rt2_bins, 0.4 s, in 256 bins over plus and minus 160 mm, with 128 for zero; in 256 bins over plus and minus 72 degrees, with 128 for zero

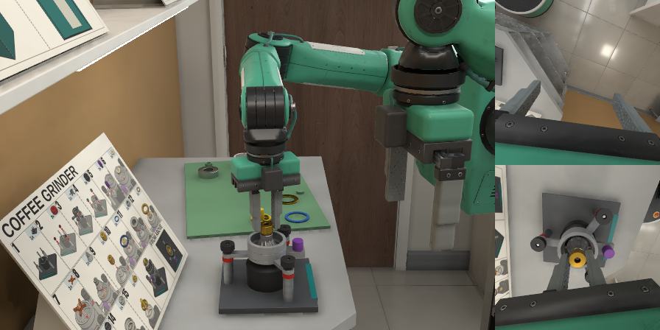R 527 167 1014, 0 0 -100, -99 -15 0, 25. L 430 559 1201, 0 0 -100, 0 100 0, 110. Camera 674 1087 1457, -12 -93 -34, -99 13 -3

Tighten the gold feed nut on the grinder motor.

0 128 128 128 128 128 183 163 128 128 128 128 128 128 0
